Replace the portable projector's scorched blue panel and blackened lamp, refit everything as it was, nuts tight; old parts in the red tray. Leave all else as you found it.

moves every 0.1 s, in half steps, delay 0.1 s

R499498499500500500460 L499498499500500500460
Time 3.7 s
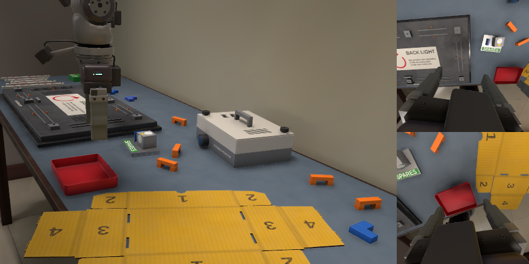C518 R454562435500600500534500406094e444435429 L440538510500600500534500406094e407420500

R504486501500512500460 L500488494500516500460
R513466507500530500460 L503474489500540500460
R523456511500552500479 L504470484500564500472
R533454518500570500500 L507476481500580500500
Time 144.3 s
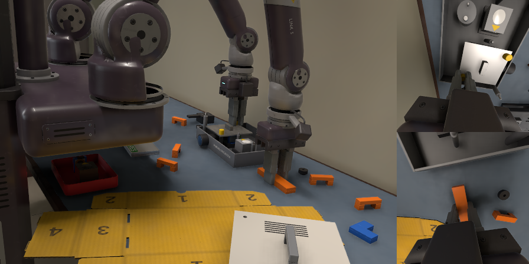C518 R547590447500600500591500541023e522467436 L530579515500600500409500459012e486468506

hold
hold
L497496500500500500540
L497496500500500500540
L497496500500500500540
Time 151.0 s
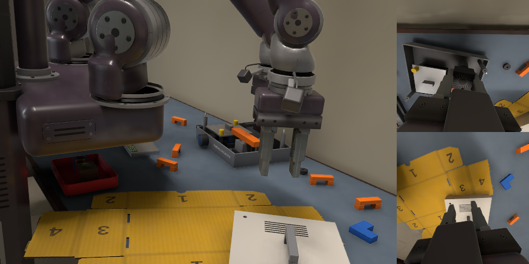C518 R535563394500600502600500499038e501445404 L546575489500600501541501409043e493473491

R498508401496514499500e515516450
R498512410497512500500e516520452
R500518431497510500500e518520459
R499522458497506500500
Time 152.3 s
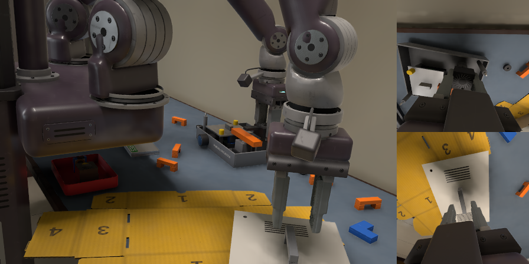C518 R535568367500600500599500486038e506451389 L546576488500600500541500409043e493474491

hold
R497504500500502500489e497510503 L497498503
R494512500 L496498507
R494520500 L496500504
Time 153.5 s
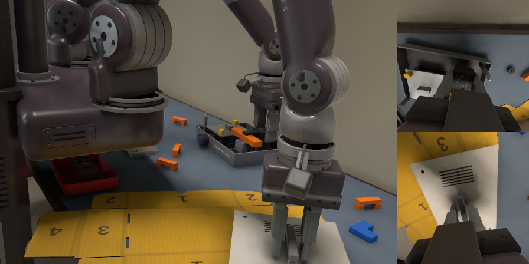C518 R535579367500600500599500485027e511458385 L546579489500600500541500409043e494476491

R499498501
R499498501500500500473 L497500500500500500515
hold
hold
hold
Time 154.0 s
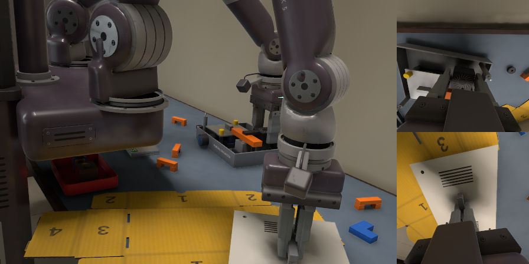C518 R535579367500600500599500485011e511458385 L546580489500600500541500409058e494476491

R499494501 L499492501
R499478510500498500500 L499472501
R496458524 L493452504500494500500
R495446551500494500500 L481438517500468500500
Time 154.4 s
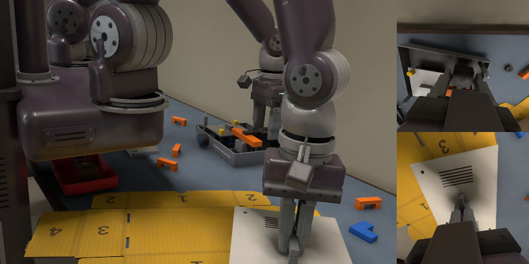C518 R535576368499600500599501486011e510457386 L546576489500600500542500409058e493475492

R496444574500490500500 L468434533500440500500
R496450588500488500500 L460448545499424501500
R496454596503488500500 L457466548499414501500
R496460599503488500500 L456482546500412500500
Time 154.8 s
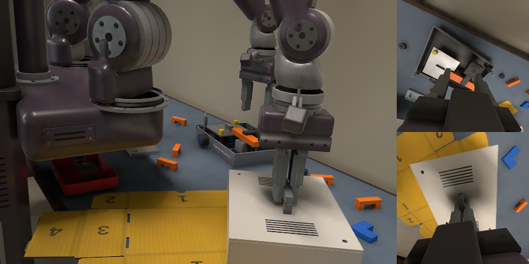C518 R535565385500600499600500493011e503448398 L540564497500600500578500438058e486464495

R498464598501488501500 L456488546500414500500
R496468602501486501500e481476543 L456492546501412501500e485490513
R495470603503486500500 L456498546500412503500
R495472603503486500500 L456502549500412500500
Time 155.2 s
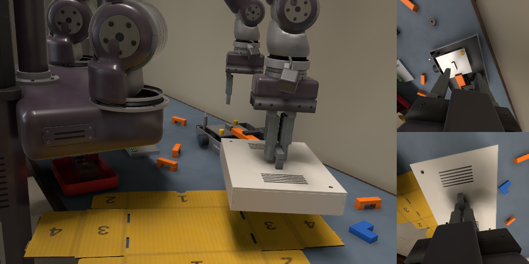C518 R535558406499600498600501503011e497443409 L530562507500600500600500499058e479459500

R495474603503488500500 L454506548500412500500
R496474605503488500500 L456508546500414500500
R498476603503486500500 L457512548501414501500
R496480605503486500500 L457518548501412501500
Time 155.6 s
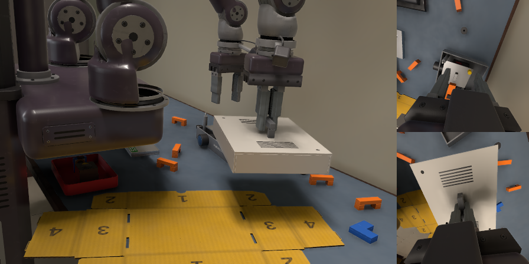C518 R534553428499600498599501512011e493441417 L521564517500600499579501561058e474456505

R496482605504488501500 L456522546501414501500
R496484605504488501500 L456528546501414499500
R496488605503486500500 L457536545501414499500
R496492608503486500500 L460548542501418501500
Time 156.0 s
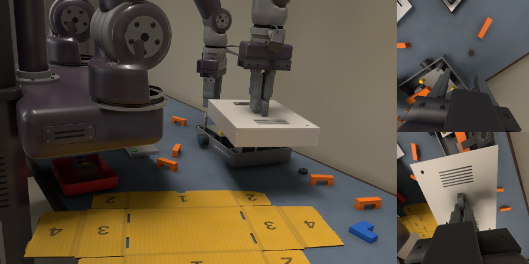C518 R534549451499600499598501522011e494441424 L512570527500600499525501597058e472457511

R496494608501486501500 L465560539501430501500
R499500605501486501500 L479558524501456499500
R498506603503488500500 L489546509501480499500
R498516603503488500500 L496524501
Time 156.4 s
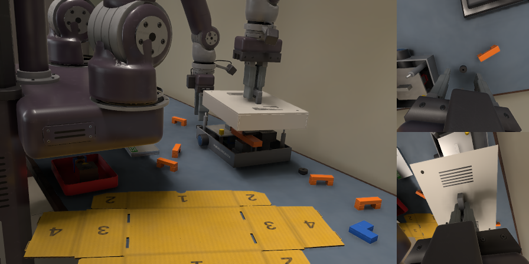C518 R534550474499600498595502531011e498444436 L506582534500600499481501598058e474463518

R496528596503488500500 L497506500
R497546581503490500500
R498558559503492500500
R499556533
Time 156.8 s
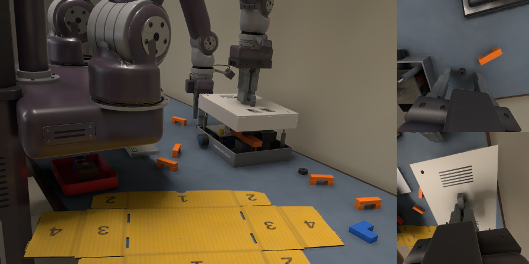C518 R533558493499600499592502539011e502453450 L505584534500600500480500598058e475465519

R500546511501498499500
R499526501
hold
R499498499
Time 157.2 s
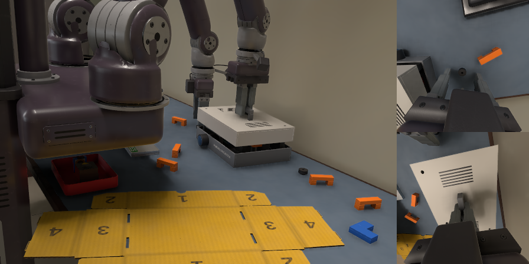C518 R533566496499600499591501540011e505459456 L506584534500600500480500598058e475465519

hold
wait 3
R500498497 L500498497
hold
hold
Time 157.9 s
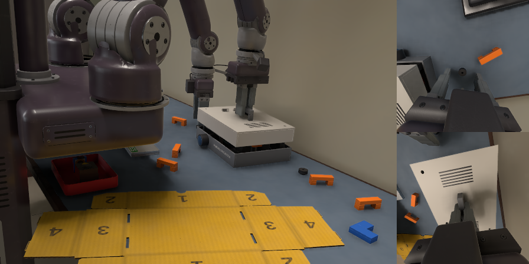C518 R534566496499600499591501540011e505459456 L506584534500600500480500598058e475465519

hold
L499498499500500500475
hold
hold
hold
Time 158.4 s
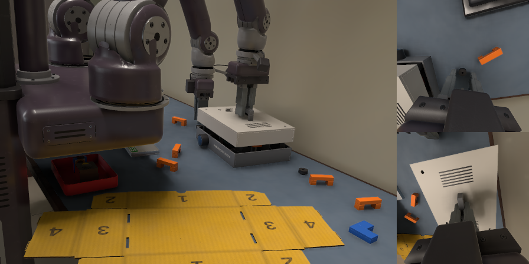C518 R534566496499600499591501540011e505459456 L506584534500600500480500598033e475465519

L499502499
R497500497 L499506499
R496506499 L500512497
R497510500 L500518497
R499512499 L499518499
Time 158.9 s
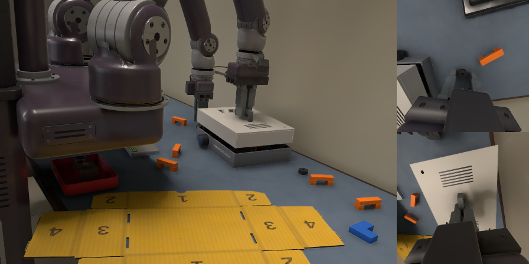C518 R533567495499600499591501540011e505460456 L506586534500600500480500598033e476467519

R500512497 L499514499
R499508499 L499510499
R499502499
hold
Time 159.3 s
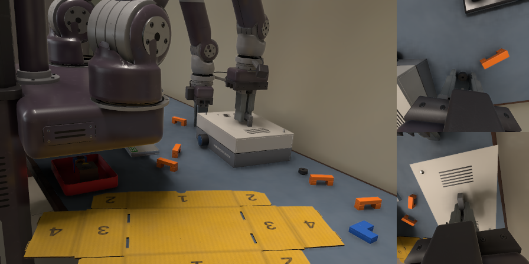C518 R533570496499600499592501540011e506461458 L506589534500600500480500598033e478469520

hold
R499500499500500500522 L499498499500498500467
hold
hold
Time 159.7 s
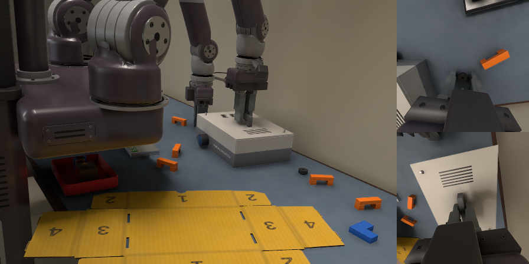C518 R533570496500600499591501540032e506461458 L506589534500600500480500598031e478469520

hold
R499494499 L499494499
R500474497 L499472496500502500500
R504452493501498501500 L500444492500504500500
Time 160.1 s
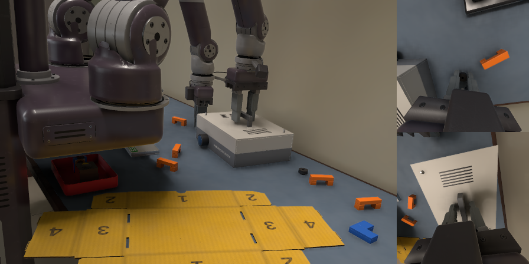C518 R533570496499600499591501540033e506461458 L506589534500600500479500598019e477469520

R523444470500492500500 L501420479500510500500
R546450447500484500500 L503406462501518501500
R562472429500476500500 L506406445501526501500
R569498419500474500500 L507418432499532501500
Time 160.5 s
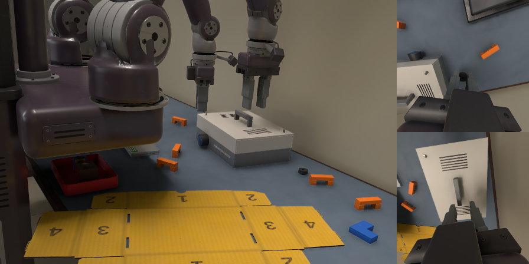C518 R540559488499600500588501548033e506455451 L506571528501600501490499599019e470458514

R571518421500474497500 L507438426499536501500
R568532424500476497500 L508458428499536501500
R564546428499476499500 L506492445499528501500
R560558432499478499500 L504518465497518500500
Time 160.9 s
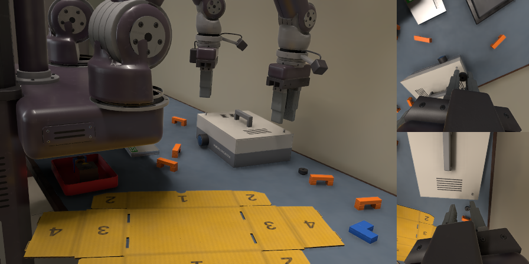C518 R555564471499600501577500564033e514456443 L508559513500600501515499599019e464449503

R550570445500482497500 L502518483497510500500
R537574458500486497500 L500504494
R519564474
R507552487
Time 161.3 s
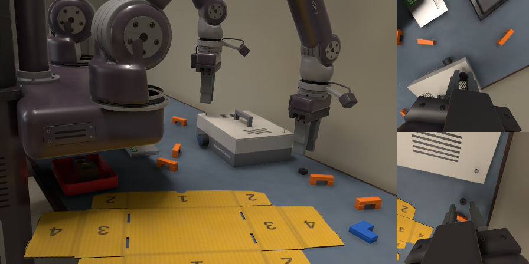C518 R565579460499600501568500573033e525466440 L509562510500600500521500598019e466451502

R501530496500498497500
hold
hold
hold
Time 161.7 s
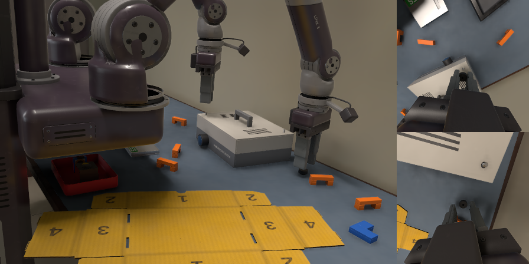C518 R565584459500600501568500574033e529470441 L509562510500600500521500598019e466451502

hold
hold
R499498501
hold
R499498501
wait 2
R497504500 L500512500
R499510501 L500524500
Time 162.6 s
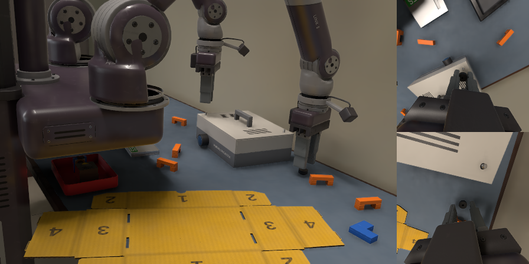C518 R566584460500600501568500574033e528470441 L509562510500600500521500598018e466451502

R500516500 L500528503
R499518499 L499526501
R497516500 L499520499
R497512500 L499514499
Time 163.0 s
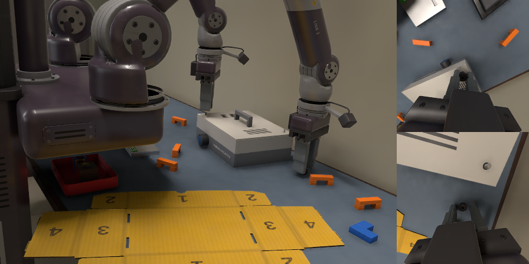C518 R566588460500600500568500574033e530473442 L509569510500600500521500598018e469454503

R499506499 L497508500
L497504500
hold
hold
